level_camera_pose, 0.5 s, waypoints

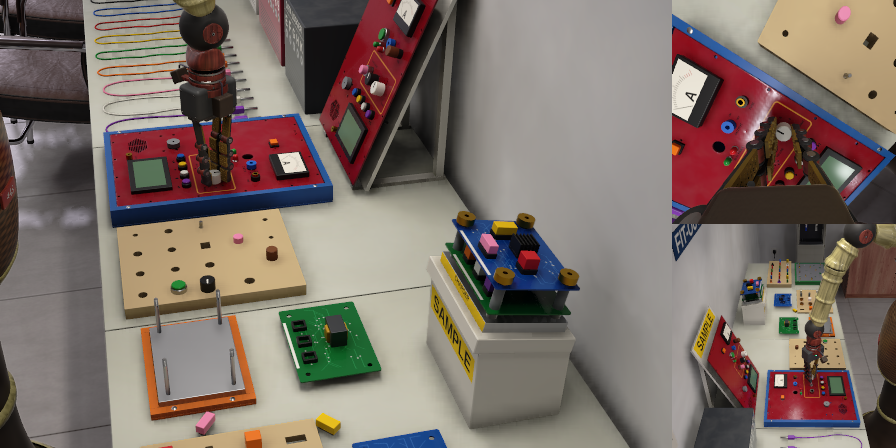R -214 867 1527, 0 100 -1, -67 -1 -74, 21. Base. Camera 1744, 1 54 84, 100 -1 0
R446717632500600499433499426021 B500500500

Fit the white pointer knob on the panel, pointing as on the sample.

R446716632500600499433500426000
